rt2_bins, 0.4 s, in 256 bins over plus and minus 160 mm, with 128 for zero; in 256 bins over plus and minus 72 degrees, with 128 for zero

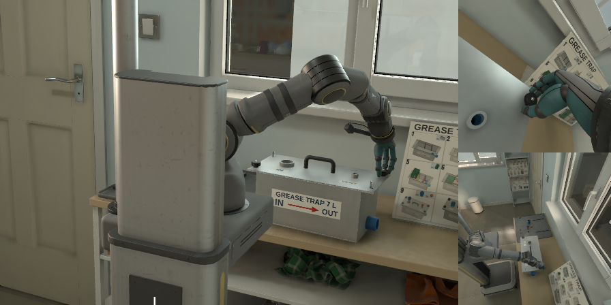R 530 -289 168, -2 0 -100, 97 -26 -2, 30, tips 12 18 105, 18 60 105, 3 60 105. Base. Camera -1175 -561 692, 88 38 -28, 40 -91 3

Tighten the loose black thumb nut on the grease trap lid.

0 128 127 129 127 128 181 192 129 133 128 127 124 128 129 124 128 128 128 128
